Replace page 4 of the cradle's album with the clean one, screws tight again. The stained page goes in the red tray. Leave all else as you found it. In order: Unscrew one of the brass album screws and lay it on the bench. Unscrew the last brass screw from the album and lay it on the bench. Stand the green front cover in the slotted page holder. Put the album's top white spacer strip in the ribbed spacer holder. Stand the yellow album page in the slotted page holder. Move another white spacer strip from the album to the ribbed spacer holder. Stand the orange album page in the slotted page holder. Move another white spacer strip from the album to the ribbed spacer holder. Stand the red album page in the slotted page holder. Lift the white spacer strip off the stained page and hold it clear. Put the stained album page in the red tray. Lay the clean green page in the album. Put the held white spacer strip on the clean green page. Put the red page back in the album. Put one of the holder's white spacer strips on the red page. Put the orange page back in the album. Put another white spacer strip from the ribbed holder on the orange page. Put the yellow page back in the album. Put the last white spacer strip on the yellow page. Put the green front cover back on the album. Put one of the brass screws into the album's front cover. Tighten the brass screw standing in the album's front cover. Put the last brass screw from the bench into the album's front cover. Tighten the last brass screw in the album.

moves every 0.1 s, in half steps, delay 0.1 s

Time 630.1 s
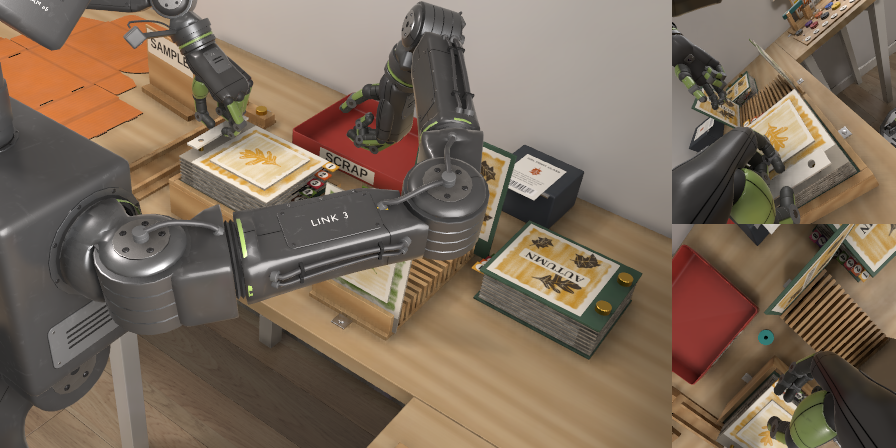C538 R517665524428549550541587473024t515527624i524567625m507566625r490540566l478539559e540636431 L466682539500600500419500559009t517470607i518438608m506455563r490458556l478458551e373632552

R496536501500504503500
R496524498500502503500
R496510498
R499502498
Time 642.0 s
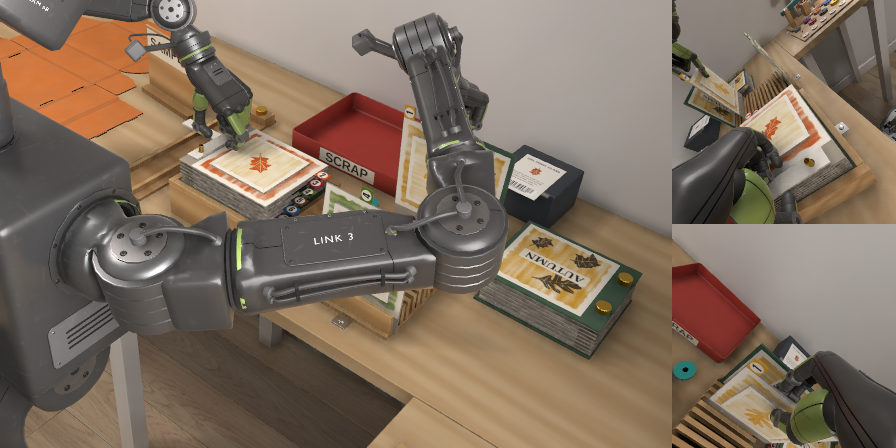C538 R550662509508600494556500583002t515537624i524554626m505553625r489543556l478542551e542631417 L466687539500600500419500559019t517477607i517430608m506456574r490460566l479461559e374632552

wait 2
R499498498
hold
Lt500495500i500505500
R500502500 L499500498
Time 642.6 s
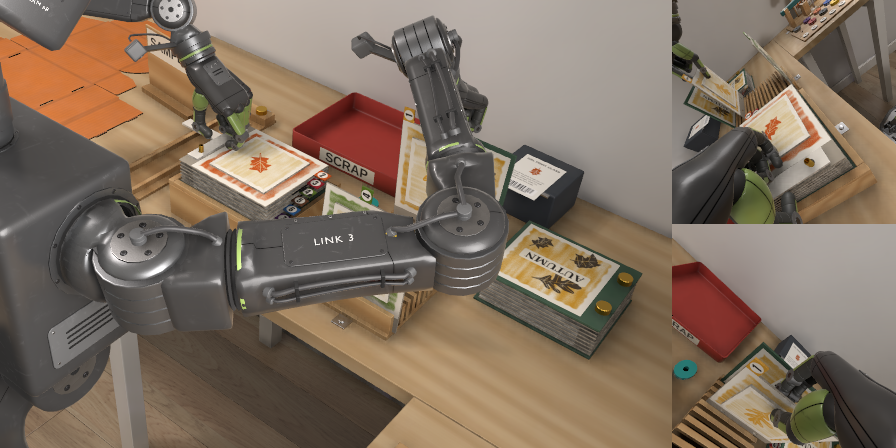C538 R550662509508600494556500583002t515537624i524554626m505553625r489543556l478542551e542632417 L466687539500600500419500559018t517476607i517431608m506456574r490460566l479461559e374632552

R503506500500500503500 Li500505500
R506514500500500506500 Lt500498500i501506500
R507518502500500506500 Li501506500
R507520502498500504500 Lt500498500i501506500
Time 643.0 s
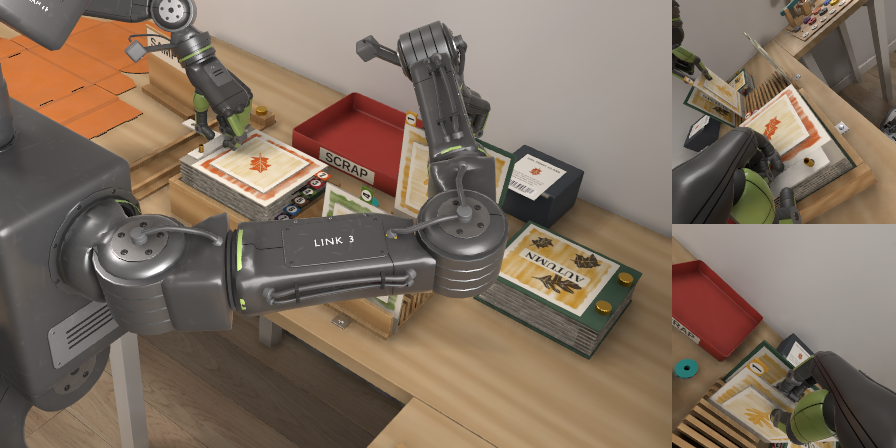C538 R551666509505600494556503583002t515537624i524554626m505553625r489543556l478542551e542633417 L466687539500600500419500559010t517471607i518438608m506457574r490460566l479461559e374632552

R507520502498500504500 L497500500
R504516502 Lt500499499i500502498
R501508502500500503500 Lt500497498i500504497m500500497r500500498l500500498
R498504501 Lr500500497
